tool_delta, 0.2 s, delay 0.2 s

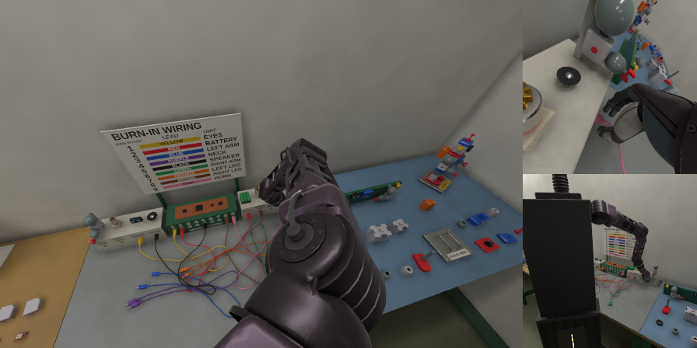R 103 735 486, -8 99 8, 99 7 13, 24, tips 12 21 104, 20 57 105, 5 57 105, -8 34 54, -18 33 48. Base. Head -60 46. Camera 793, 0 72 69, 100 0 0

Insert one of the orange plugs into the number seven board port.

R441507448500500500499t500501500i500500500m500501500r500500502l500500501 B500500500 E501500
